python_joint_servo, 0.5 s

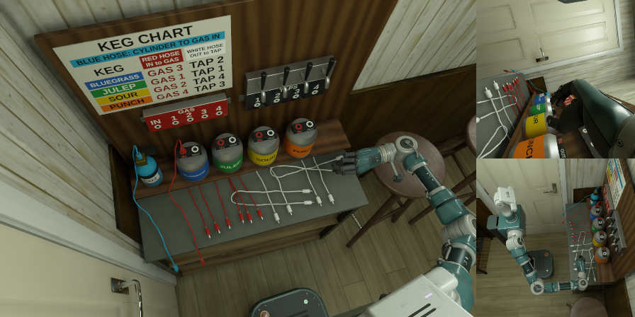R joints 32 56 -36 71 -35 81 44, 529 -243 1003, 45 67 -58, -43 74 52, 26, tips 15 26 124, 24 68 126, 6 68 125, -10 40 66, -22 39 60. Torso joints 790. Base. Camera 188 232 2057, 41 -12 -91, -29 -96 0
arm.servo_j([0.555, 0.979, -0.623, 1.235, -0.615, 1.413, 0.762])
arm.gripper.move(0.026)
arm.move_thumb(0.015, 0.026, 0.124)
arm.move_index(0.024, 0.068, 0.126)
arm.move_middle(0.006, 0.068, 0.125)
arm.move_ring(-0.010, 0.040, 0.066)
arm.move_little(-0.022, 0.039, 0.060)
torso.move(0.790)
base.move(0.000, 0.000, 0.000)

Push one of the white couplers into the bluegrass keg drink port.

arm.servo_j([0.593, 1.077, -0.748, 1.357, -0.756, 1.350, 1.060])
arm.move_thumb(0.015, 0.027, 0.124)
arm.move_index(0.024, 0.068, 0.125)
arm.move_little(-0.021, 0.039, 0.059)
